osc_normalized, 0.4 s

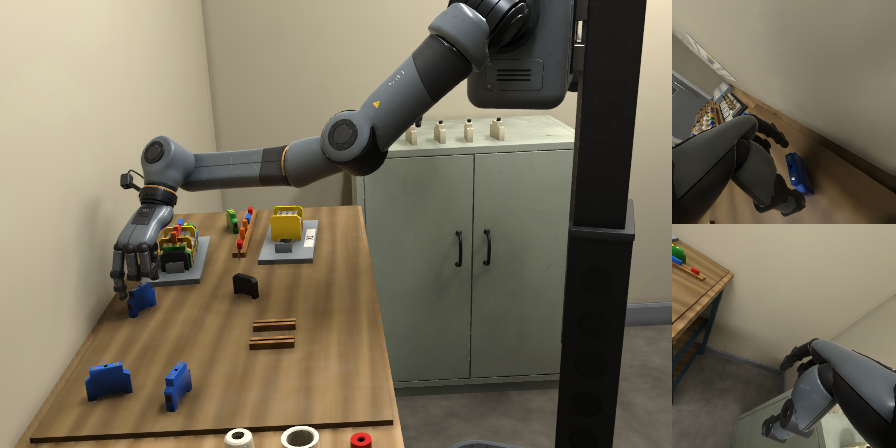R 418 -481 172, 0 -1 -100, 100 0 0, 47, tips 16 3 123, 27 89 125, 6 44 75, -13 40 67. L 631 453 66, 0 0 -100, 5 -100 0, 43, tips 17 -6 124, 27 -87 125, 6 -44 75, -13 -40 67. Base. Camera -106 1371 546, 35 -88 -33, -93 -35 -5

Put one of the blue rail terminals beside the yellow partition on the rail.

[0.000, 0.000, 0.000, 0.000, 0.000, 0.000, 0.03, 0.000, 0.000, 0.000, 0.000, 0.000, 0.000, 0.000, 0.000, 0.000, 0.000, 0.000, 0.000, 0.001, 0.001, -0.025, 0.000, 0.000, 0.000, 0.27, 0.001, -0.020, 0.000, -0.003, 0.032, 0.000, 0.000, 0.000, 0.000, 0.000, 0.000, 0.000, 0.000, 0.000, 0.000]
